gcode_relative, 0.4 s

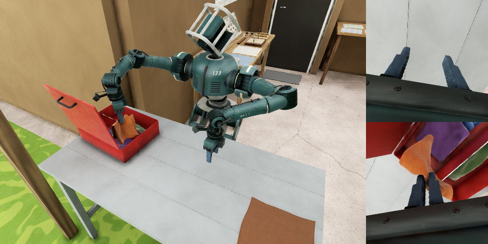R 590 -219 218, 0 0 -100, -57 -82 0, 8. L 481 233 119, 0 -1 -100, -100 -1 0, 60. Base. Camera 1122 510 833, -66 -45 -60, -55 84 -2

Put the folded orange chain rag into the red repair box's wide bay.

T1 G91 G1 X2.4 Y2.7 Z-7.1 A0.2 B0.0 C-7.0 S4.6
